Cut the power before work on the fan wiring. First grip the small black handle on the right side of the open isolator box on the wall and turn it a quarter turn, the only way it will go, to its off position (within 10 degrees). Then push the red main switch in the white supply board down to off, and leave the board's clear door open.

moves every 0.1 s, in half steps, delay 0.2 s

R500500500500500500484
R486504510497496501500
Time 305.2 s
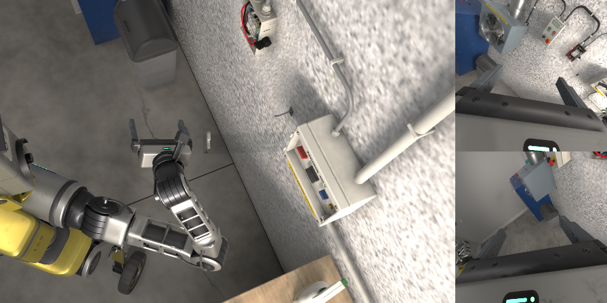C570 R475759359475540588594530513110e510802286 L345759407571530563570465437110e273804390

R464510526494492500484
R444520543489486501500
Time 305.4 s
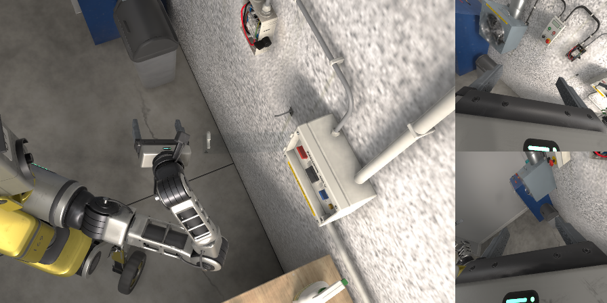C570 R475759359474540588594530514094e510802286 L345759407571530563570465437110e273804390

R430530555488480505485
R426542563489478509500
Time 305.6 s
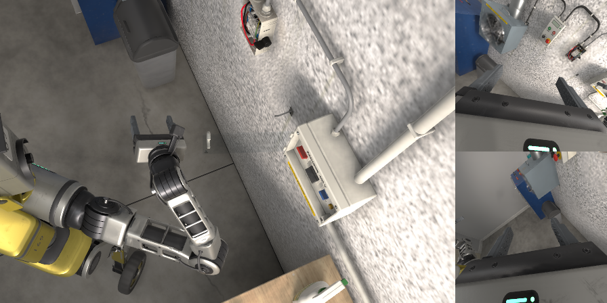C570 R470761363471543585594531516078e509799284 L346759407571530563570465437110e273804390

R429550566491478514484
R434558563495478517500
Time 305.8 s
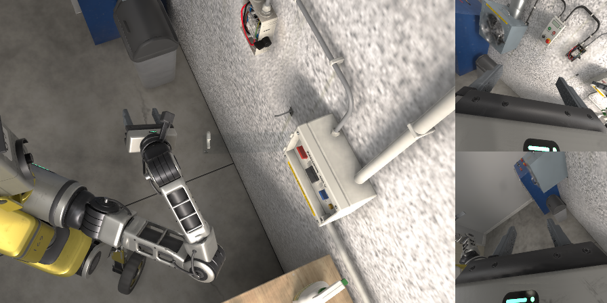C570 R462765369463547581592534522063e506791279 L345759407571530563570465437110e273804390

R443566562498478518484
R452572558500480521500
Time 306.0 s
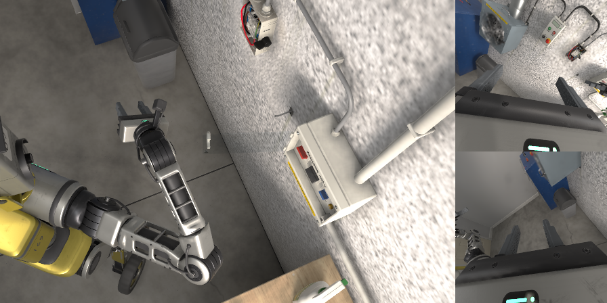C570 R454771377455547576588539528047e504783278 L345759407571530563570465438110e273804390

R460578554501484523500
R470584549505490525500
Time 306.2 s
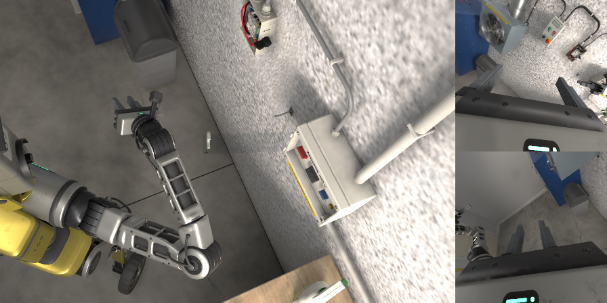C570 R448778383445544571582546535031e504779280 L345759407571530563570465438110e273804390

R482588545506496527500
R503590537507504530500
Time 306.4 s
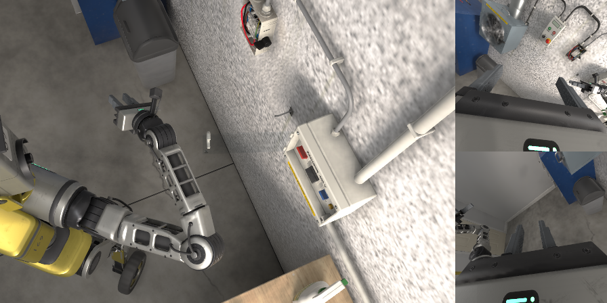C570 R444787389438539568576552539031e505777284 L345759407571530563570465438110e273804390

R528588532507512530500
R552578523507520525500
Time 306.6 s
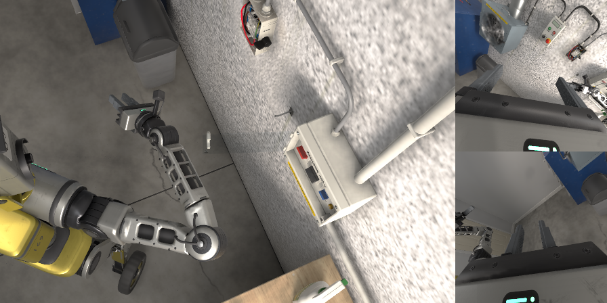C570 R443797394434531568569559541031e507780289 L345759407571530563570465437110e273804390

R570564516505528523500
R577548510506532521500
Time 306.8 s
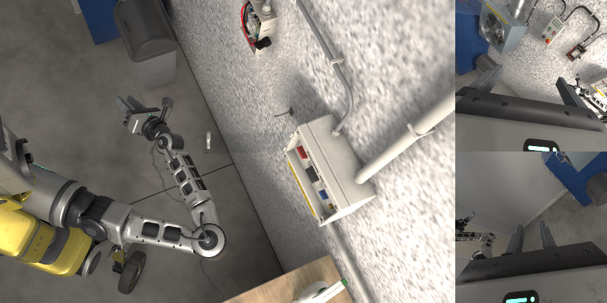C570 R447806397435521573565566539031e510788290 L345759407571530563570465437110e273804390

R574538505505532518500
R570528503505532516500
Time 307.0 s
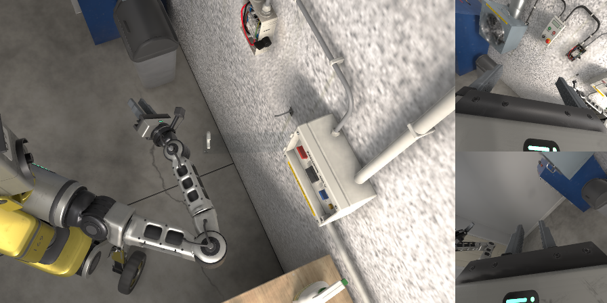C570 R455813398442514580563570533031e510797287 L345759407571530563570465437110e273804390

R566520502508532515500
R563514501508532515500
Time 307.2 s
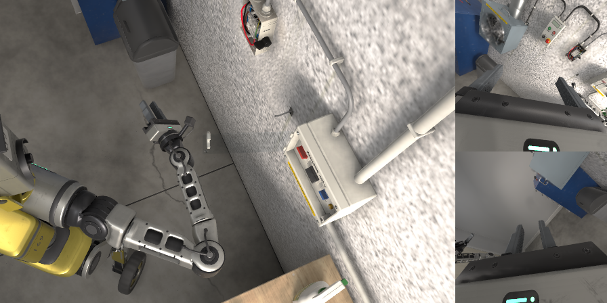C570 R463816398451509587562574527031e508805282 L345759407571530563570465437110e273804390

R560512502508532515500
R558510504508534515500
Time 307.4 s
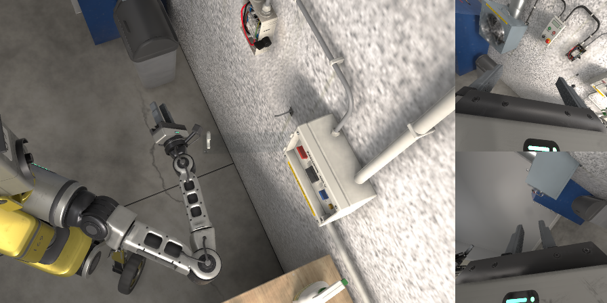C570 R470818398462504593560577522031e505812278 L345759407572530563570465437110e273804390

R555506507508534515500
R549502511508532515500
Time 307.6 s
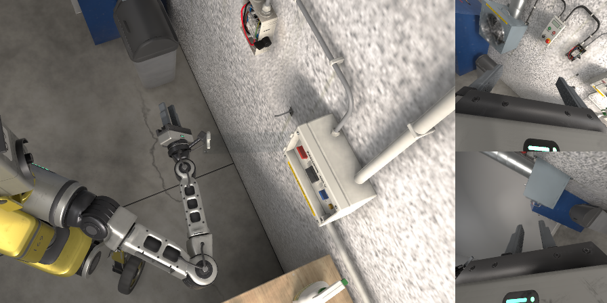C570 R475819399471500596559579518031e503818275 L345759407572530563570465437110e273804390

R548500515508532515500e482556511
R546496514508534515500
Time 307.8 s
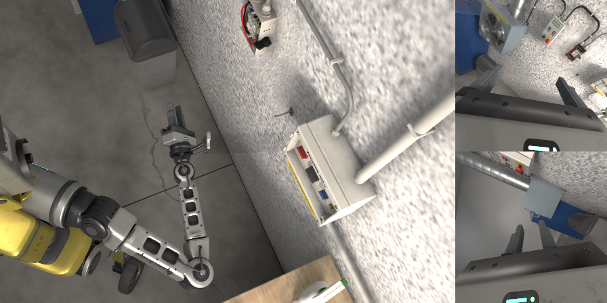C570 R483820400487495599555583512031e500824274 L345759407571530563570465437110e273804390

R543492516508534515500
R541486517508534515500
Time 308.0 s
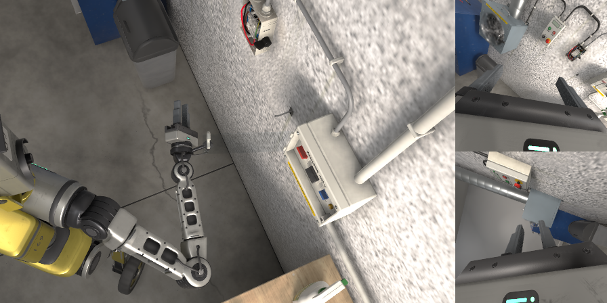C570 R488820401500491600551585508031e498830275 L345759407571530563570465437110e273804390

R541482517508534515500
R539476516508532515500
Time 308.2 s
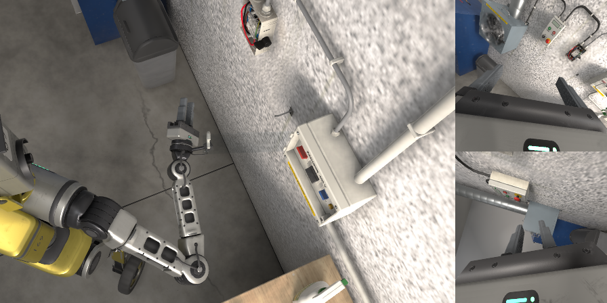C570 R493819403513489599547588504031e496836278 L345759407571530563570465437110e273804390

R537470516508532515500
R538464514508534515500
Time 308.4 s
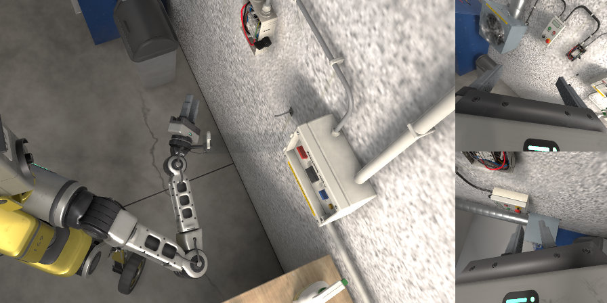C570 R497817405526487596542591501031e496840282 L345759407571530563570465437110e273804390

R538458512507534517500
R536450511507532517500
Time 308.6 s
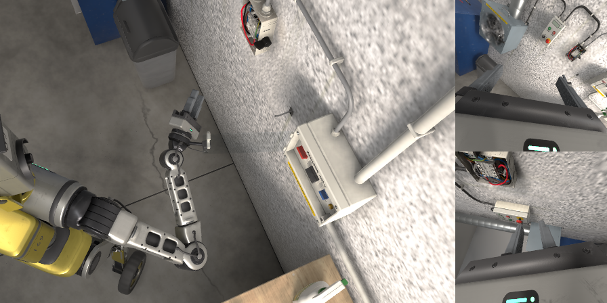C570 R501813407538486591537593499031e495844289 L345759407571530563570465437110e273804390

R535442509507532517500
R536432507507532519500
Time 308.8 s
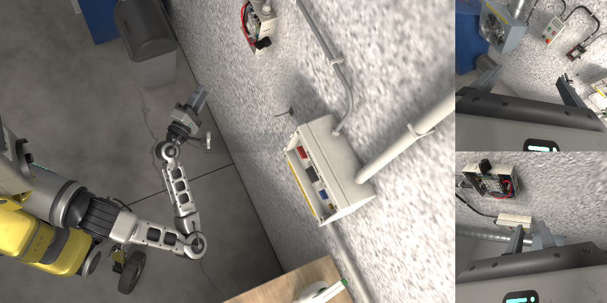C570 R505808408551486585530595497031e495847297 L345759407571530563570465437110e273804390

R536422505507530519500
R539412504507528519500
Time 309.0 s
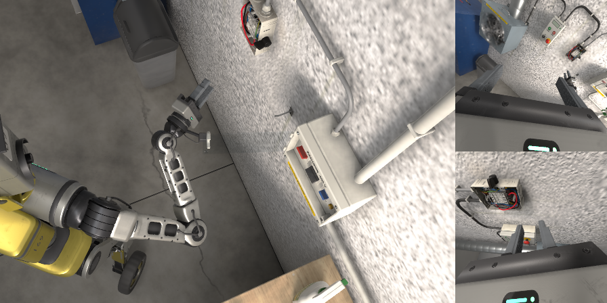C570 R509801409561488578524597497031e495849307 L345759407571530563570465437110e273804390

R539406502506528521500
R538410499505524518500
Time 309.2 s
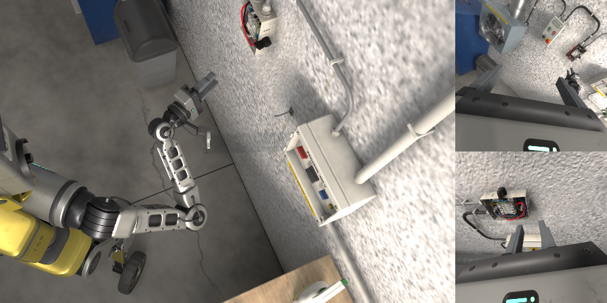C570 R513792410570491570516599497031e495847319 L345759407571530563570465437110e273804390

R535422501504518514500
R531438501505514510500
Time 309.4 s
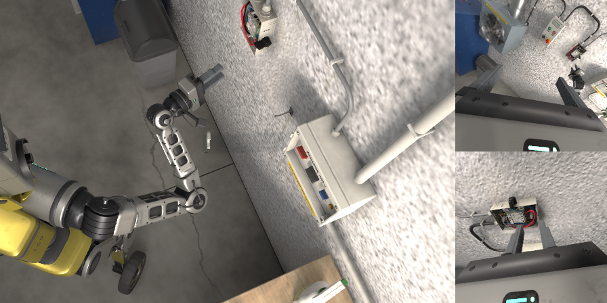C570 R517782410578495563508600498031e495842332 L345759407571530563570465438110e273804390

R525456502505508506500
R518472504503504503500
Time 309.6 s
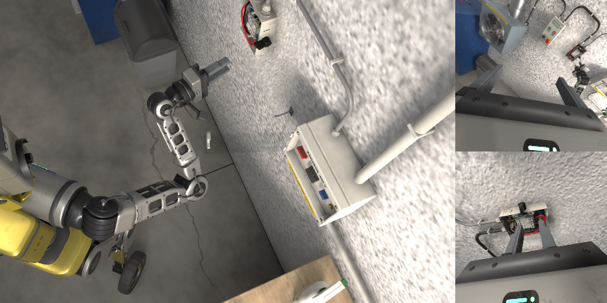C570 R521774410582499558503600498031e495835340 L345759407571530563570465437110e273804390

R514484502501504503500
R510492503
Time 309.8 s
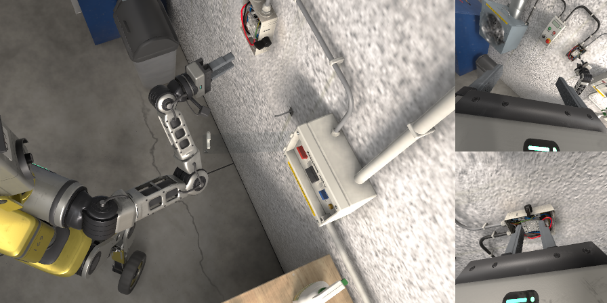C570 R524770411583499556501600500031e495831344 L345759407571530563570465437110e273804390

R506496502
hold
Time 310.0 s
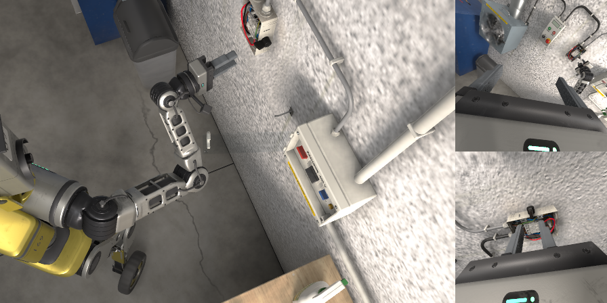C570 R525769411584500555500600500031e495829346 L345759407571530563570465437110e273804390

hold
hold
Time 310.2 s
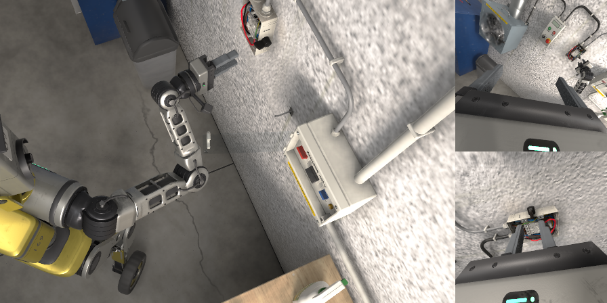C570 R525768411584500554500600500031e495829346 L345759407571530563570465437110e273804390

R520502509
R541502517
R551502525
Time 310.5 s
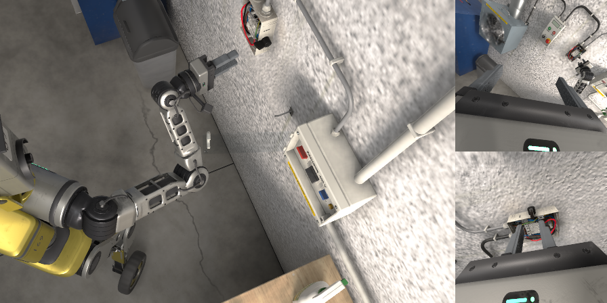C570 R525768411584500554500600500031e495829346 L345759407571530563570465437110e273804390

R550500528
R543500528
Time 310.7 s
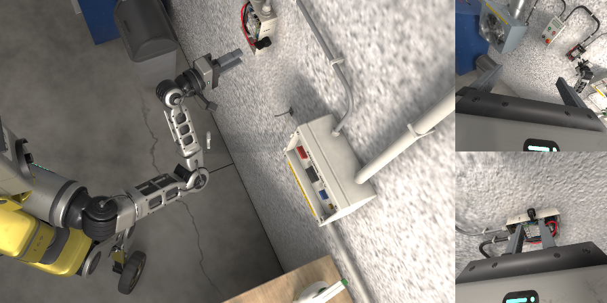C570 R530768413584500554500600500031e496829345 L345759407571530563570465437110e273804390

R536500524500500500490
R528500517
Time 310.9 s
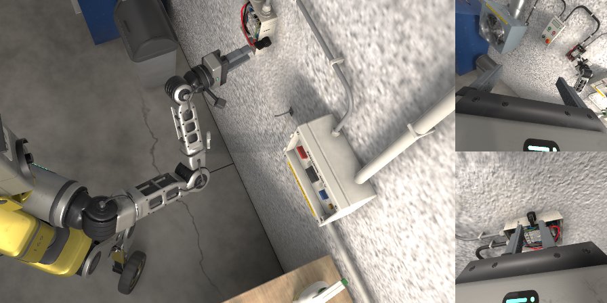C570 R535768416584500554500600500031e496827346 L345759407571530563570465437110e273804390

R517500512
R508500507
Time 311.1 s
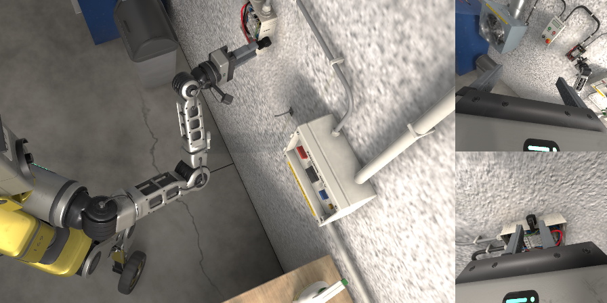C570 R540768419584500554500600500030e496826346 L345759407571530563570465437110e273804390

hold
hold
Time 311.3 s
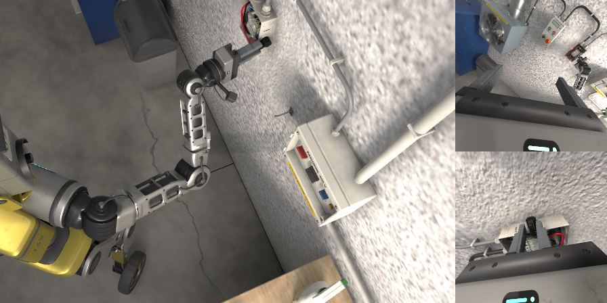C570 R542768420584500554500600500021e496826347 L345759407571530563570465437110e273804390

R499500497500500500479
hold
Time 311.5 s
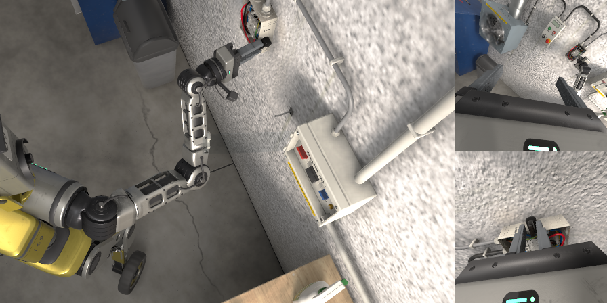C570 R542768421584500554500600500021e496825347 L345759407571530563570465437110e273804390

hold
hold
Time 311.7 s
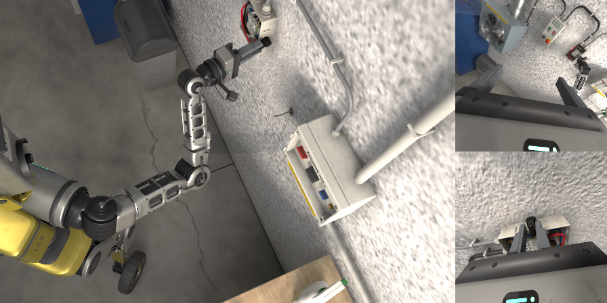C570 R542769421584500554500600500009e496825347 L345759407571530563570465437110e273804390

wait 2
R500498500496500507500
R500496500492500518500
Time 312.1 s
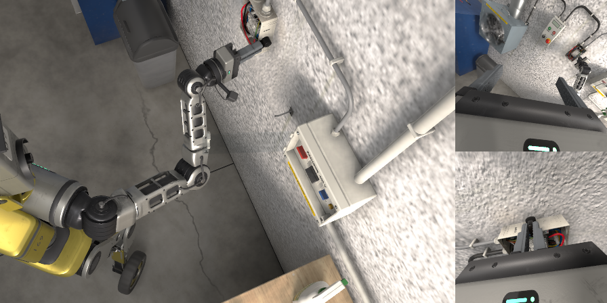C570 R542769421584500554500600500009e496825347 L345759407571530563570465437110e273804390

R502496501490500526500
R502494501486500531500
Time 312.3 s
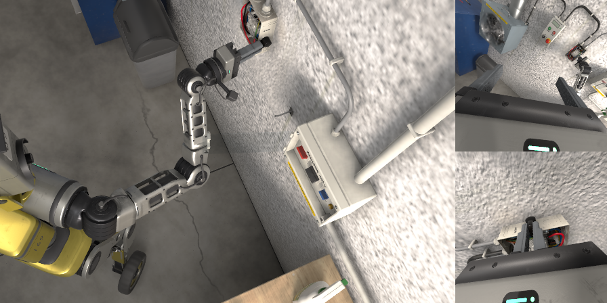C570 R542768421584505554496600498009e496825347 L345759407571530563570465437110e273804390

R502494501485502535500
R504494501485502535500
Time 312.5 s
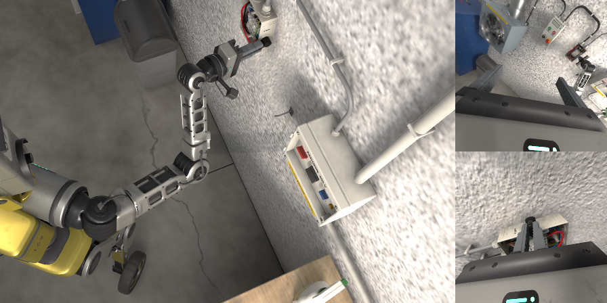C570 R542768421583516554485599493010e496821350 L345759407571530563570465437110e273804390

R504494501485500535500
R504494501485500535500
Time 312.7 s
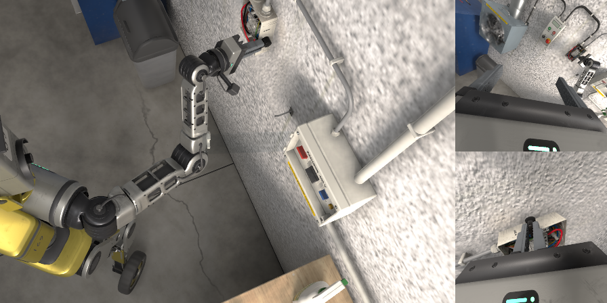C570 R542767421580530552472595488010e494814354 L345759407571530563570465437110e273804390

R506494502485500533500
R506496502487500529509
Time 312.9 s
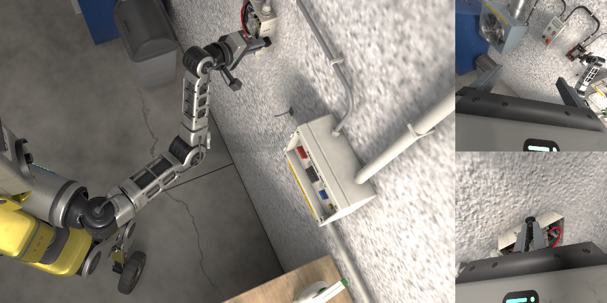C570 R542766421575544550460590482010e493807357 L345759407571530563570465437110e273804390

R506494502490500524500
R508492502491500520500
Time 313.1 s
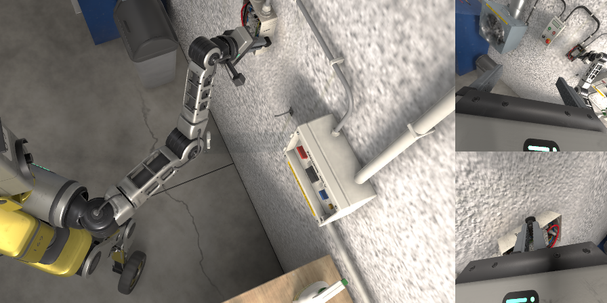C570 R543766421568556547448583477009e491799360 L345759407571530563570465437110e273804390

R510490503493500515500
R511488506495500509510
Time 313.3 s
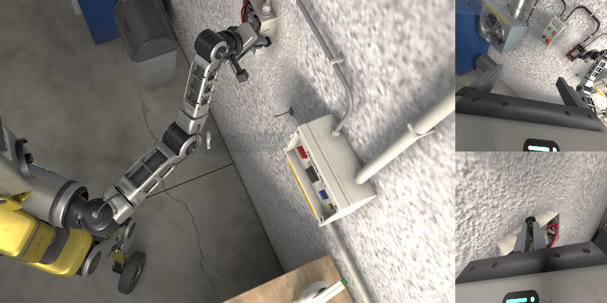C570 R543765421563563545441577474010e490792361 L345759407571530563570465437110e273804390

R513488506499500504500
R511492506499500504500
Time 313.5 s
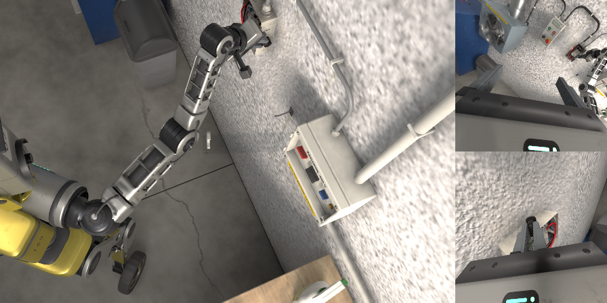C570 R544764422559568543437572472020e488785361 L345759407571530563570465437110e273804390

R515490507
R517490507
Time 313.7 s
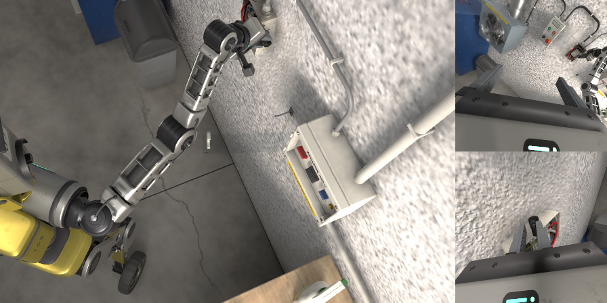C570 R545764422557570542435570471021e487781360 L345759407571530563570465437110e273804390

R515494507501500498500
R507498504
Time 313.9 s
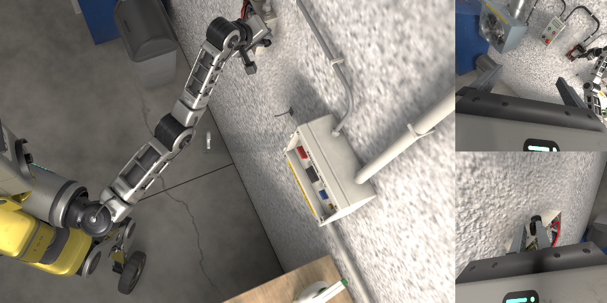C570 R546762422557571542434570471020e486777360 L345759407571530563570465437110e273804390

R505498504500500500497
hold
